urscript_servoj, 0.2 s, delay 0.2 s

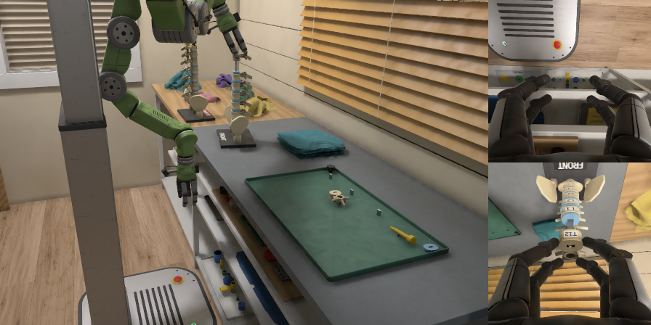R joints -63 47 32 35 105 133 106, 458 302 1104, 42 -10 -90, 20 98 -2, 33, tips 18 -23 147, 18 27 147, -18 18 146, -18 -18 146. L joints -4 -18 -12 86 162 65 76, 208 190 577, 0 0 -100, 0 100 0, 59, tips 18 38 146, 18 -38 147, -18 -38 147, -18 38 147. Torso joints 768. Base. Camera -92 -1198 1320, 33 86 -39, 94 -35 2
servoj([-1.0913, 0.8214, 0.5543, 0.6083, 1.8332, 2.3288, 1.8425]) # right
rq_move(187) # right
set_thumb([0.018, -0.023, 0.147]) # right
set_index([0.018, 0.027, 0.147]) # right
set_middle([-0.018, 0.018, 0.146]) # right
set_ring([-0.018, -0.018, 0.146]) # right
servoj([-0.0711, -0.3130, -0.2097, 1.4962, 2.8292, 1.1430, 1.3302]) # left
rq_move(135) # left
set_thumb([0.018, 0.038, 0.146]) # left
set_index([0.018, -0.038, 0.147]) # left
set_middle([-0.018, -0.038, 0.147]) # left
set_ring([-0.018, 0.038, 0.147]) # left
set_torso([0.768])
set_base([0.000, 0.000, 0.0000])

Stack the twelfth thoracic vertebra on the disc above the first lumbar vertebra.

servoj([-1.0913, 0.7857, 0.4754, 0.6649, 1.9008, 2.2358, 1.9294]) # right
rq_move(219) # right
set_thumb([0.018, -0.013, 0.144]) # right
set_index([0.019, 0.013, 0.143]) # right
set_middle([-0.018, 0.012, 0.144]) # right
set_ring([-0.018, -0.012, 0.144]) # right
set_base([0.000, 0.000, 0.0001])
